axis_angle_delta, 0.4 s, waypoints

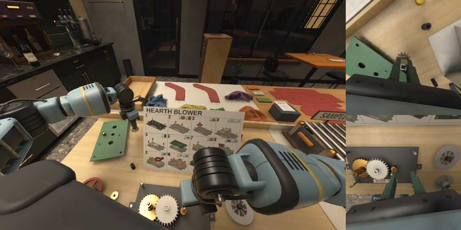R 301 -6 129, 1 0 -100, 48 -88 0, 36. L 526 394 93, 0 0 -100, -48 -88 0, 15. Base. Camera 185 30 560, 71 27 -65, 36 -93 0

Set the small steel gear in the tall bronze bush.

right position: 3.9 -9.4 1.9; rotation: -0.99 0.15 0.00 0.3
left position: -9.0 0.1 3.4; rotation: -0.30 0.60 -0.74 0.7; gripper: 0.0
base: 0.0 0.0 0.0
